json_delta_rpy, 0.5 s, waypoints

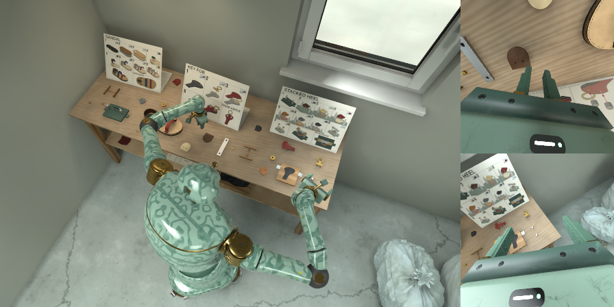R 565 -302 328, 82 0 -58, 1 -100 1, 99. L 501 457 90, -1 0 -100, 17 99 0, 24. Base. Camera -97 -389 1589, 34 34 -88, 70 -72 -1

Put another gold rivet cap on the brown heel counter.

{"right": {"position": {"x": 0.0, "y": 0.2, "z": 0.2}}, "left": {"position": {"x": 53.6, "y": -196.3, "z": -18.7}, "rotation": {"roll": -0.5, "pitch": -0.1, "yaw": -27.6}}}
